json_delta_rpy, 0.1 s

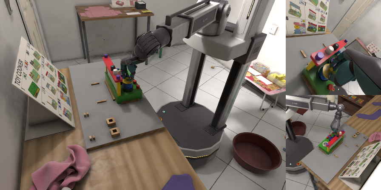R 657 54 972, -1 0 -100, 8 -100 0, 13, tips 15 34 121, 24 65 122, 6 60 123, -8 29 70, -17 31 62. Base. Camera 1080 712 1473, -49 -62 -61, -81 59 4

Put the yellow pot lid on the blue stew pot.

{"arm": {"position": {"x": -7.1, "y": -0.8, "z": 20.2}, "grip": 0.17, "thumb": {"thumb_x": -0.1, "thumb_y": -1.4, "thumb_z": 0.0}, "middle": {"middle_x": 0.0, "middle_y": 1.5, "middle_z": 0.0}, "ring": {"ring_x": 0.1, "ring_y": 0.0, "ring_z": 1.9}, "little": {"little_x": -0.5, "little_y": 0.0, "little_z": 1.2}}}
